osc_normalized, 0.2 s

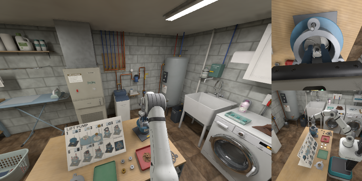R 666 -186 150, 1 0 -100, 24 -97 0, 21. Base. Camera 11 121 780, 87 -29 -39, -32 -95 0

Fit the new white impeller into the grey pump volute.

[0.000, 0.000, 0.000, 0.000, 0.000, 0.000, 0.42, 0.000, 0.000, 0.000]
